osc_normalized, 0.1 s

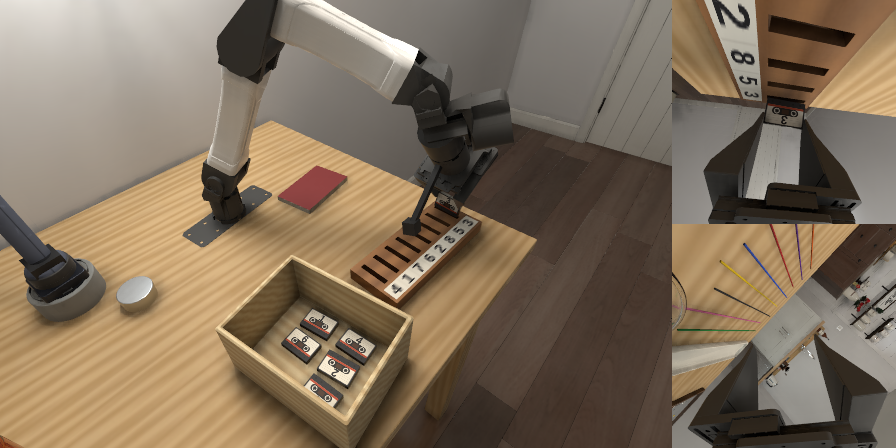R 280 -299 116, 86 8 -50, 24 80 55, 75. L 446 512 61, 7 62 -79, -98 17 5, 49. Camera 613 -20 493, -47 57 -67, 80 59 -6

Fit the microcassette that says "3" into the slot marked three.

[0.000, 0.000, 0.000, 0.000, 0.000, 0.000, -1.00, 0.001, 0.002, -0.009, 0.015, -0.011, 0.001, -0.04]
